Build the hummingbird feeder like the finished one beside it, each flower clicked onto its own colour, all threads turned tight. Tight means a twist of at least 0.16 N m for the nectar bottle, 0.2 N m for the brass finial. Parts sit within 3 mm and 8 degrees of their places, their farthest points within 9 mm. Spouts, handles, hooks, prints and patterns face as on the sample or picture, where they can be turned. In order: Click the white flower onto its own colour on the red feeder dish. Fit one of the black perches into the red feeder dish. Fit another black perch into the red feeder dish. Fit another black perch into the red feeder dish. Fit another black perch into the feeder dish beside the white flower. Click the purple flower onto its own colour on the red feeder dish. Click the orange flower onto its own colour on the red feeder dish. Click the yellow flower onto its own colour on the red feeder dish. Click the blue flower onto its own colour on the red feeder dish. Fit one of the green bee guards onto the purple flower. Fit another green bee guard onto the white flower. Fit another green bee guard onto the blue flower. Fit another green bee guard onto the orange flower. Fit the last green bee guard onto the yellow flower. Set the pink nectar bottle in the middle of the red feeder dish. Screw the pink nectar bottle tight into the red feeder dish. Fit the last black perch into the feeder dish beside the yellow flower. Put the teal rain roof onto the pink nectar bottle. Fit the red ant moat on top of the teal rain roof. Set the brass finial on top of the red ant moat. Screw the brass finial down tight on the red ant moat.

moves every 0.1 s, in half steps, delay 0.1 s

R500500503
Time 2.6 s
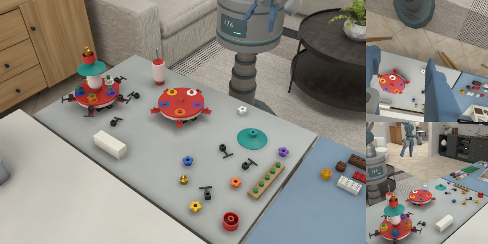C542 R577655552500600501578500438090e575521615

R496498496500496500500
R491492487500492500500
R478492460500478500500
R463494428500462500460
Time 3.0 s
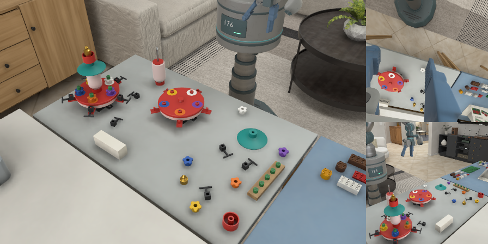C542 R576654549500600501581500441090e575521615

R451502402500450500460
R447506392497446500470
R447510395497444500500
R451512402499446501500
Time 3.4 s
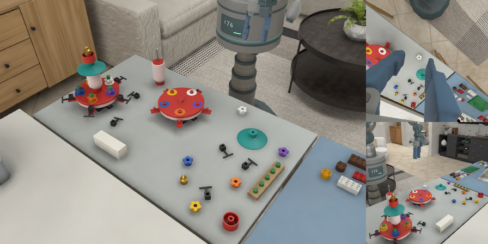C542 R566654528501600501597500475047e571528602

R461516422499458501500
R476518452497474500500
R489514478497488500500
hold
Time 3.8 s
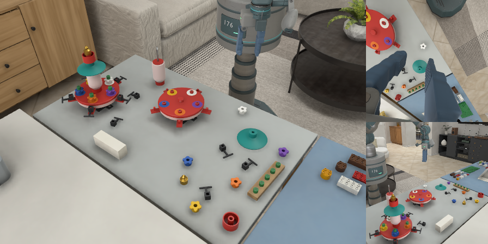C542 R560658513501600501600499502047e567538590

hold
R500500503499500501500
hold
R500502503
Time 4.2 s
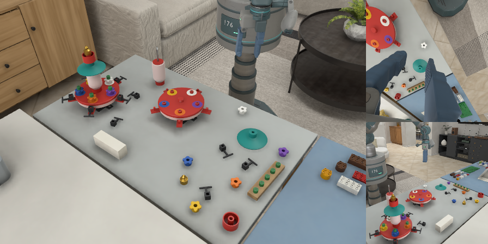C542 R559658512500600500600500502047e567539589

R500506503
R501516504e500516500
R500526503e499528501
R498536504e499538501
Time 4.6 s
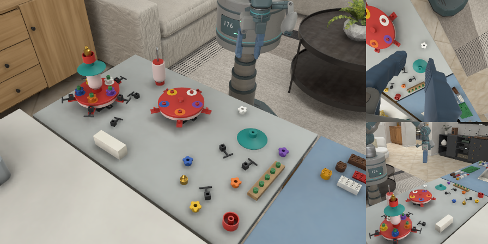C542 R559660512500600500600500502047e567540589

R500542503e499542499
R500554503e499546496
R500552503e499546496
R500544503e500542500
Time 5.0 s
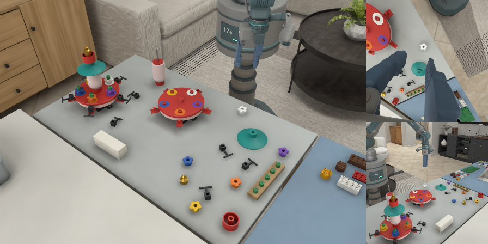C542 R559671512500600500600500502047e567549589

R500538503e500540503
R500540503e500542500
R500544503e499542499
R500542503e500540500
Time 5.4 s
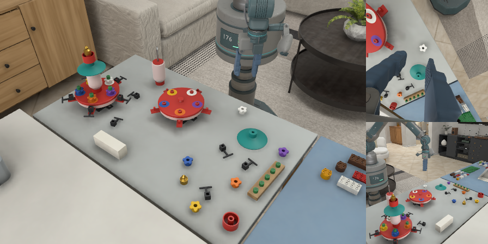C542 R559679513500600500600500502047e567558589

R500542503e500540500
R500540503e500540500
R500538503e499540501
R500540503e499542501
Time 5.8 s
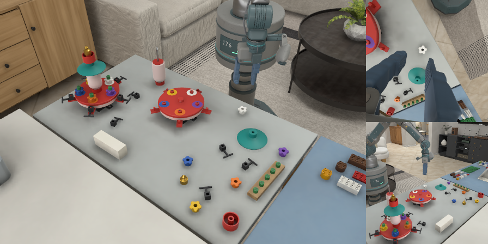C542 R559688513500600500600500502047e567567589

R500542503e500544500
R500544503e500544500
R500546503e499544499
R500544503e499542499
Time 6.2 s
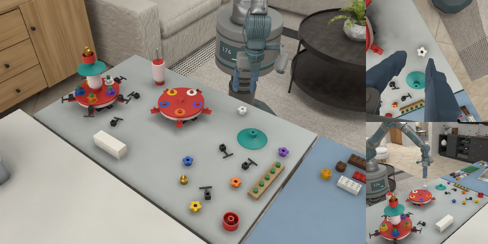C542 R559697513500600500600500502047e567576589

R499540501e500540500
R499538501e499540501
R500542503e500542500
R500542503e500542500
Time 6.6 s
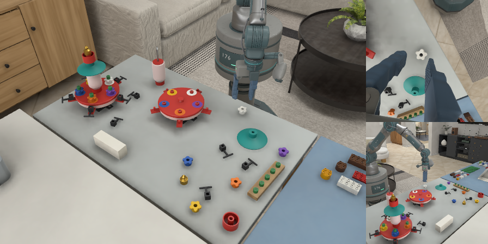C542 R559706513500600500600500502047e567585589

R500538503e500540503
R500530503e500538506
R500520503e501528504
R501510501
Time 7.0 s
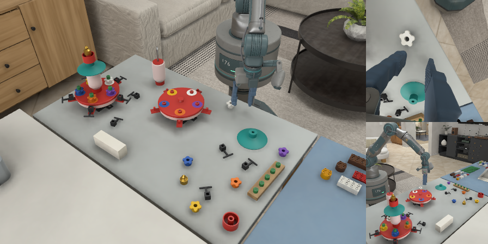C542 R559714513500600500600500502047e567593589

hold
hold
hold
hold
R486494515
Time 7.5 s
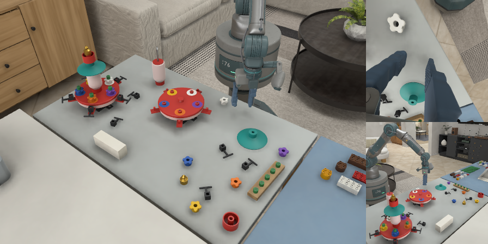C542 R559714512500600500600500502047e567595589

R471488531
R444492557
R425504575
R434514567
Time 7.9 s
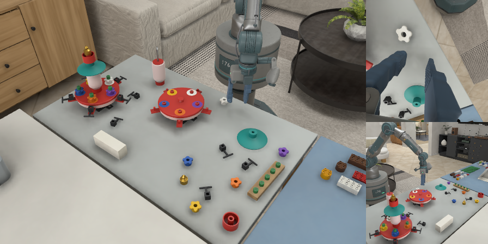C542 R553713518500600500600500502047e564591594

R459520541
R485516519
hold
R500500503
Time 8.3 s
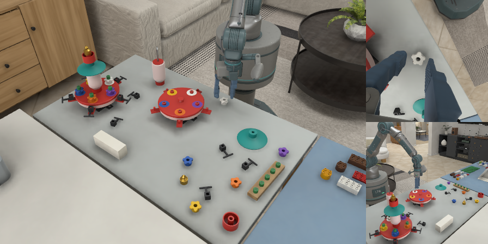C542 R543716528500600500600500502047e559589598

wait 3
R500502503
hold
hold
R500502503
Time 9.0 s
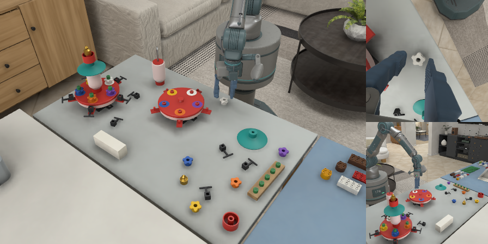C542 R543716528500600500600500502047e559589598

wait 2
R499508501
R497514503
R497520503
R499522501
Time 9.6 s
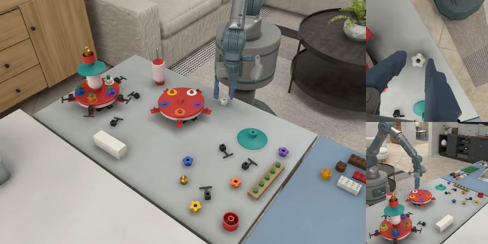C542 R543717528500600500600500502047e559590597

R499522501
R499520501
R497514503
R497508503500500500460
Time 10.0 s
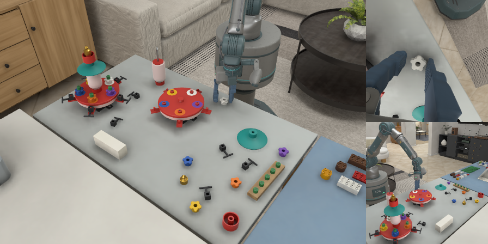C542 R542721528500600500600500502047e558592595

R497502503500500500460
R499500501500500500460
R500500503500500500460
R500502503500500500490
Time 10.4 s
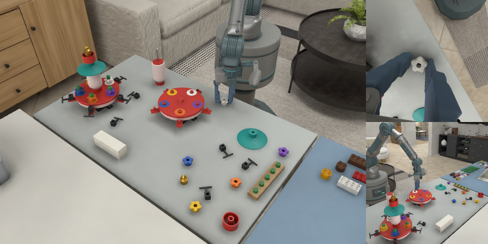C542 R542722528500600500600500502034e558592594

R500502503500500500490
R500498503500500500490
R499482501
R494460502500498500500
R474430504500490500500
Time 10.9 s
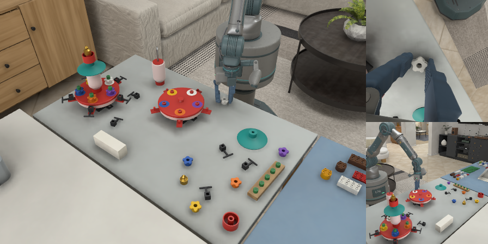C542 R542721528500600501600500502033e558591595

R447412507500480500500
R416420508500468500500
R393442509500460500500
R383470510501456501500
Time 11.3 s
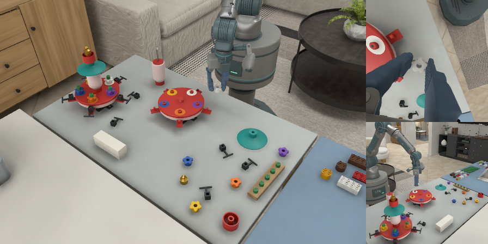C542 R531704529500600500599500517033e555586603

R389488510501456501500
R419504508501468501500
R453512504500482503500
R481510503500492503500
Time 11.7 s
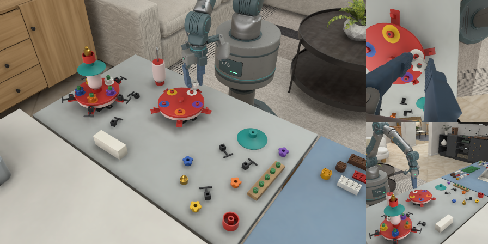C542 R509700529501600500589499545033e546589603

R497504503
hold
hold
R501502501
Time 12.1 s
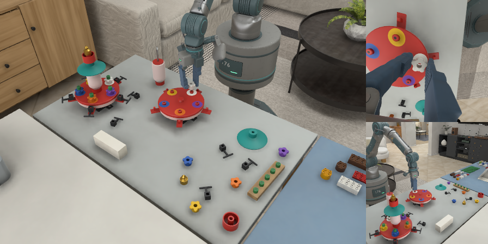C542 R507702530500600500588500548033e545590602

R501506499
R503510497500502500500
R503512497
R503510497
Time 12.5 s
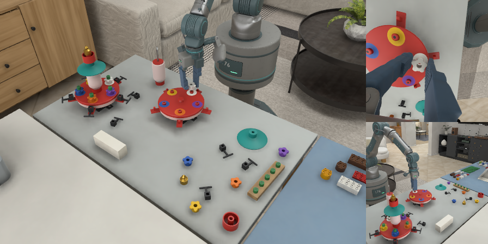C542 R507703529500600500588500547033e544590602

R502510496497502500500
R501512499
R501512501
R500512503
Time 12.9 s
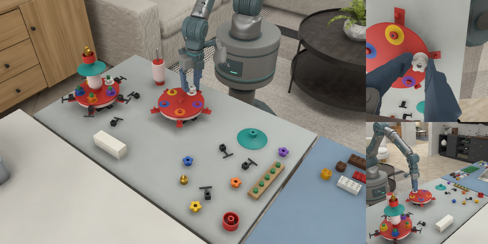C542 R507705528500600500589500546033e544591601

R500512503
R500512503
R501510501
R501514501
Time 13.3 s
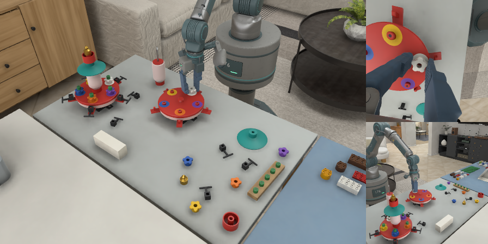C542 R507707528500600499589500546033e544592600

R501518501501500499500
R501522501
R501502501500500500500
hold
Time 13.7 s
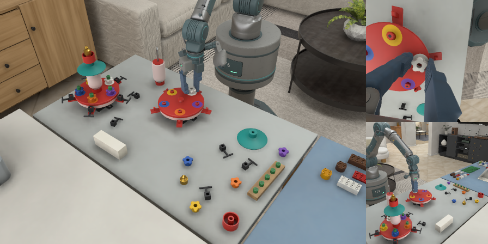C542 R507707528499600499589501546033e544592600

hold
hold
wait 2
R501500501501498499511
hold
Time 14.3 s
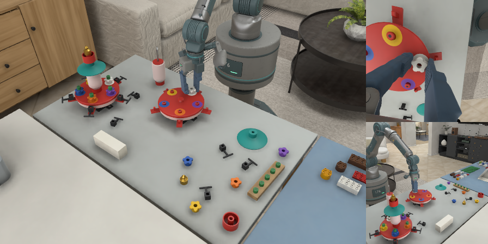C542 R507707528499600499589501546033e544591600

R501500501501500499500
hold
R501498501
R503490503
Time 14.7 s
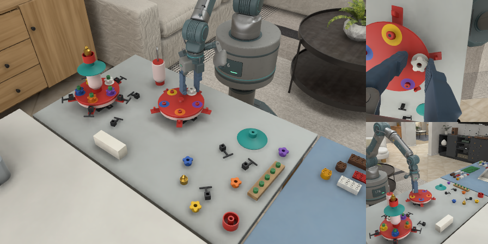C542 R507707528500600500589500546044e544592600

R504476504
R502456506
R501446504
R500454503
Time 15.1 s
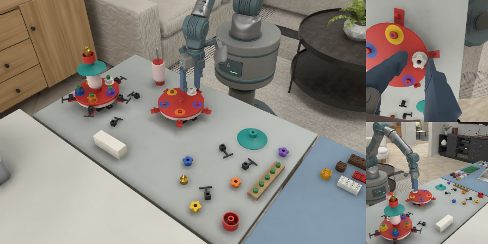C542 R508702528500600500589500546044e545590602

R500472500
R500488500
hold
hold
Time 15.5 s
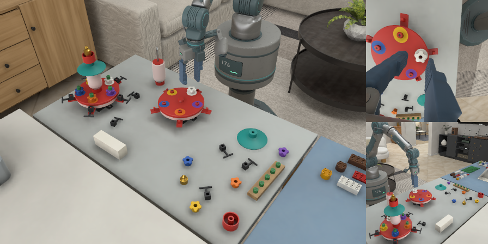C542 R508695528500600500589500546044e546588604

hold
B502502500
B506508500
R501502501 B511515500
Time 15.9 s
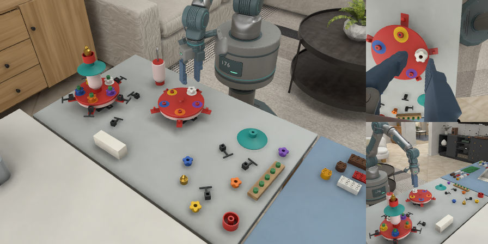C542 R508694528500600500589500546044e546588604

B517523500
B523530500
B528537500
B532543500
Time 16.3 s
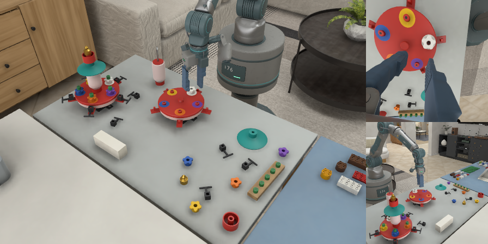C542 R511695515500600500589500546044e549588593

B536547500
B539551500
B541554500
B542556500
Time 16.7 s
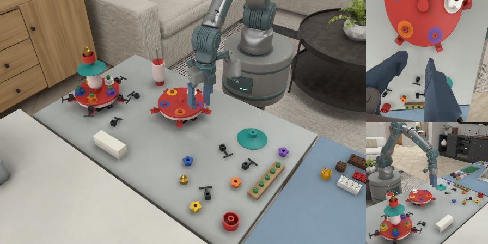C542 R516697487501600501589499546044e555587569

B542556500
B541555500
B540553500
B539551500
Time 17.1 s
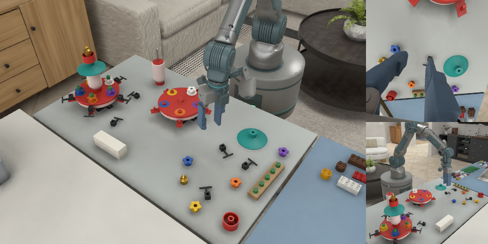C542 R525695461500600500589500546044e566584545

B536547500
B532542500
B528536500
B523530500
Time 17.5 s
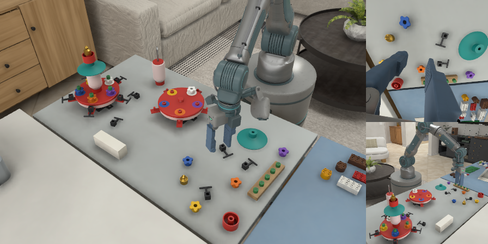C542 R531695437500600500589500546044e572584520

B517523500
B511515500
B506507500
hold
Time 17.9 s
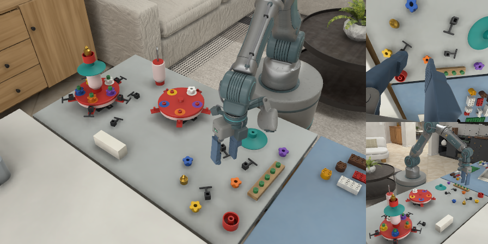C542 R534695426500600500589500546044e575584508

hold
hold
hold
R507502507500512500500
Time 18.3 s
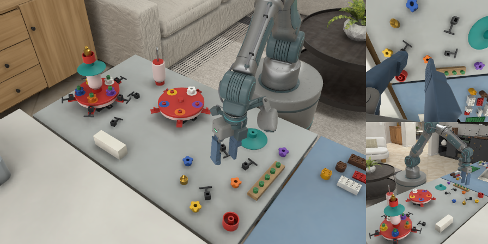C542 R534695426500600500589500546044e575584507

R513502512500528500500
R526514520500556500500
R535532525499582499484
R542546530499600499500
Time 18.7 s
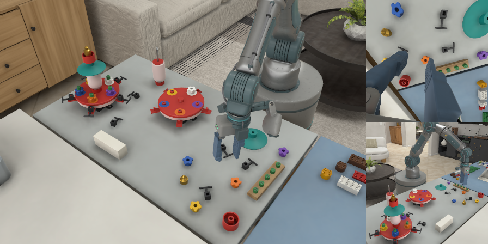C542 R537697429500600500598500517044e576583508

R545550533500606500500
R546554531500604500500
R544556528499598501500
R531548523499574501500
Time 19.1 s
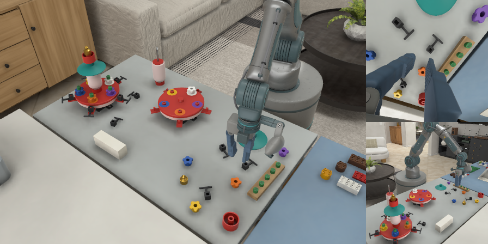C542 R546708435500600500583500445028e579582508

R519536515499546499500
R509520508499520499500
R504506504500506500500
hold
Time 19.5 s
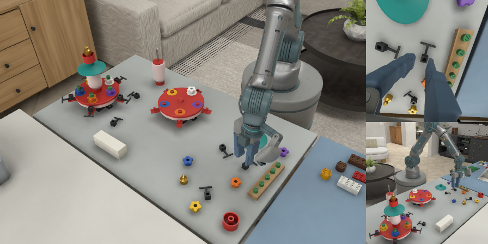C542 R550715438500600500563500422028e579583507

hold
hold
hold
R505508503
R510514505
